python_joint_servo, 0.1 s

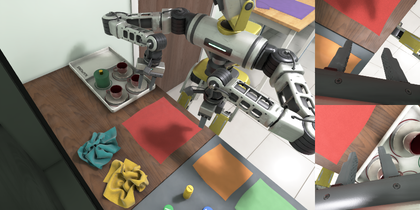R joints 80 54 -73 140 81 -103 43, 323 -184 114, 20 -7 -98, 62 -76 19, 38. L joints 87 38 -82 131 92 -97 12, 302 103 106, 0 0 -100, -99 -16 0, 54. Torso joints 319. Base. Camera 813 236 750, -53 -38 -76, -63 78 5
right.servo_j([1.399, 0.938, -1.277, 2.443, 1.408, -1.799, 0.752])
right.gripper.move(0.038)
left.servo_j([1.514, 0.661, -1.425, 2.281, 1.613, -1.686, 0.210])
left.gripper.move(0.054)
torso.move(0.319)
base.move(0.000, 0.000, 0.000)

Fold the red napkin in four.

right.servo_j([1.372, 0.874, -1.305, 2.435, 1.413, -1.786, 0.653])
left.servo_j([1.482, 0.632, -1.455, 2.280, 1.562, -1.667, 0.156])
left.gripper.move(0.050)
